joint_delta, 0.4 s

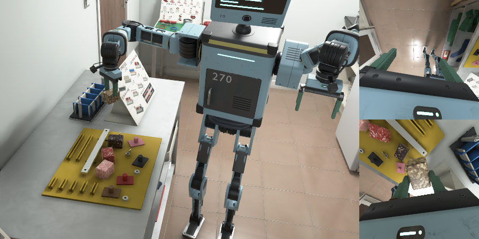R joints 89 100 -79 114 -88 92 38, 280 -541 269, 0 0 -100, -41 -91 0, 50. L joints -26 144 38 74 133 -93 19, 479 354 506, 0 0 -100, 0 -100 0, 110. Torso joints 516. Base. Camera 1676 225 1130, -81 -24 -54, -33 94 7

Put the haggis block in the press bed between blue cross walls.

R505506563351503572513496 L500499500501500500500500 B500500500
